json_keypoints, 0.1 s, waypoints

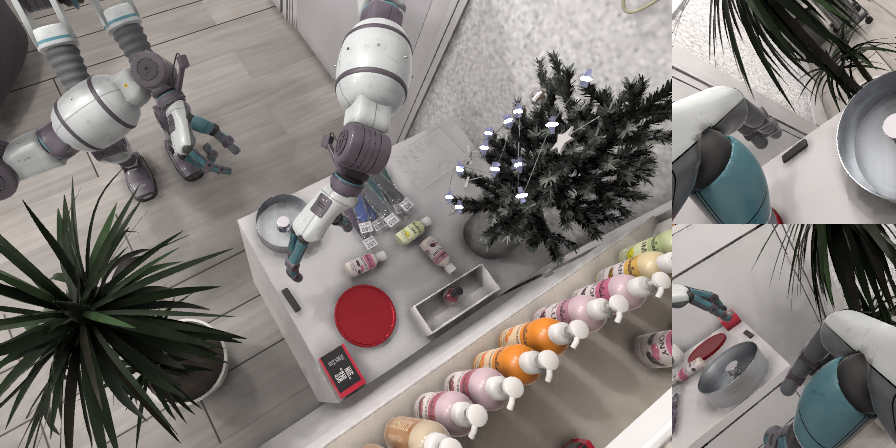R 518 147 54, 61 61 -51, 71 -71 0, 21, tips 21 29 153, 22 87 155, 9 54 93. L 833 213 90, 31 2 -95, -19 98 -4, 119, tips 21 24 146, 30 -133 152, 6 -133 153. Camera 1056 7 932, -28 29 -91, 52 85 11
{"right": {"points": [445.1, 73.6, 115.3, 503.5, 161.4, 54.4, 532.7, 132.3, 54.4], "thumb": [21.1, 28.7, 153.2], "index": [22.2, 87.0, 154.9], "middle": [8.7, 53.8, 93.0]}, "left": {"points": [795.1, 211.0, 204.3, 819.5, 281.4, 87.3, 846.0, 145.1, 93.4], "thumb": [21.0, 24.2, 146.2], "index": [30.0, -133.0, 152.2], "middle": [5.7, -132.8, 153.5]}}

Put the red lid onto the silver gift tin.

{"right": {"points": [445.0, 74.4, 114.6, 504.1, 161.8, 54.0, 533.2, 132.5, 54.1], "thumb": [20.7, 28.8, 153.2], "index": [21.9, 87.2, 154.9], "middle": [8.6, 53.9, 93.2]}, "left": {"points": [821.6, 215.6, 199.9, 845.0, 286.6, 83.1, 879.2, 152.1, 90.9], "thumb": [21.1, 21.2, 147.5], "index": [30.0, -124.9, 154.2], "middle": [5.7, -125.1, 154.5]}}
